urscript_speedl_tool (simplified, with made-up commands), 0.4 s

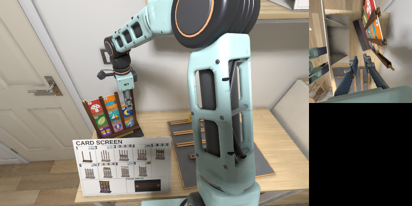R -121 503 479, 0 100 0, -36 0 93, 22. Base. Camera 829, 0 72 69, 100 0 0

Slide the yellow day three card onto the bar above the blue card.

speedl(in_tool([-0.203, -0.027, 0.127, 0.00, -0.01, 0.16]), a=5)
rq_move(214)
set_base([0.000, 0.000, 0.000])
